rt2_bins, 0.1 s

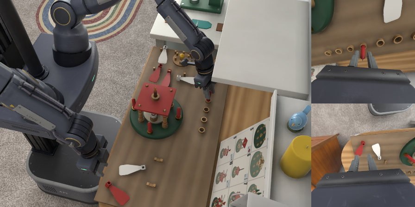R 371 -335 156, 14 0 -99, 0 100 0, 26. L 653 117 65, 24 -9 -97, 34 94 0, 26. Base. Camera 672 -711 1106, -17 56 -81, 97 25 -3

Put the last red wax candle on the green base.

0 128 128 128 128 128 128 196 128 128 128 128 127 128 237 128 128 128
